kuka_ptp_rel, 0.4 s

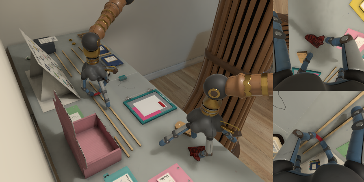R joints 43 54 -97 80 55 -78 40, 691 -209 33, 0 0 -100, 100 6 0, 28, tips 0 -25 178, 129 0 169, 0 23 177, -130 0 169. L joints 69 73 -128 115 56 -65 -56, 484 324 60, 0 0 -100, 43 90 0, 71, tips 0 45 179, 144 0 160, 0 -45 179, -146 0 158. Torso joints 512. Base. Camera 988 649 744, -42 -66 -62, -86 52 3

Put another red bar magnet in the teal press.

R: PTP_REL {A1 2.29, A2 1.21, A3 -5.26, A4 10.09, A5 -0.58, A6 -1.40, A7 -7.58}
R: GRIP(13.0)
R: SET_thumb({thumb_x 0.0, thumb_y 1.0, thumb_z -0.9})
R: SET_index({index_x -9.5, index_y 0.0, index_z 5.0})
R: SET_middle({middle_x 0.0, middle_y -2.1, middle_z -1.0})
R: SET_ring({ring_x 8.3, ring_y 0.0, ring_z 4.9})
L: PTP_REL {A1 0.00, A2 -0.03, A3 -0.03, A4 -0.06, A5 -0.02, A6 0.03, A7 -0.03}
L: GRIP(71.0)
